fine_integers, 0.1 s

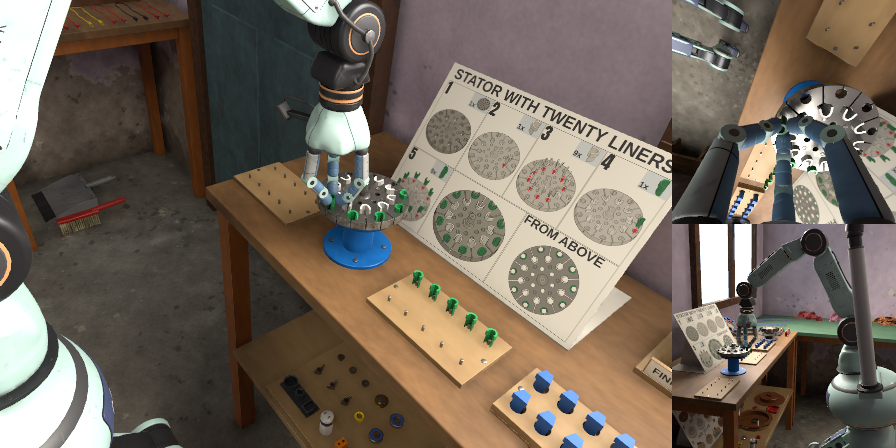R 423 6 133, 1 0 -100, 100 -4 1, 7, tips 0 -11 146, 10 6 146, -11 5 146. Base. Camera 16 -510 568, 50 62 -60, 81 -59 7
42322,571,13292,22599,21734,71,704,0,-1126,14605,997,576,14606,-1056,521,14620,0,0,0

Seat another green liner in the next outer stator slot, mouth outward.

42322,571,13092,22595,21731,77,0,0,-826,14505,797,376,14506,-756,321,14520,-10,18,-2
